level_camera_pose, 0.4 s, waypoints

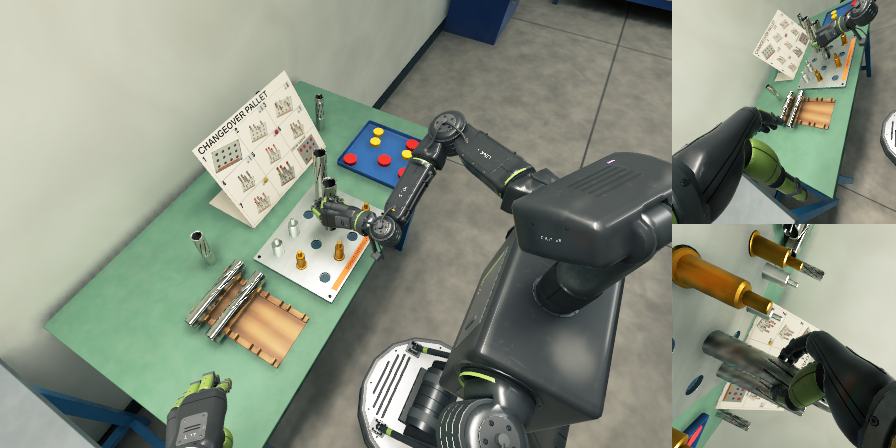R -23 840 636, -21 32 93, -97 3 -23, 34, tips 15 21 124, 24 71 125, 6 69 125, -10 43 55, -22 42 51. L -170 640 60, 0 100 1, 25 1 -97, 96, tips 15 12 123, 21 -106 124, 4 -106 125, -13 -107 122, -28 -104 102. Base. Camera 977, 0 83 56, 100 0 0
R494710409479532593403503477034t500500500i500500500m500500500r500500500l500500500 L457660265500600501525501403096t500500500i500500500m500500500r500500500l500500500 B500500500

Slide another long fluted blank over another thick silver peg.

R494710409479532592403504477055t500490500i499511500m500512500r500498506l501497503
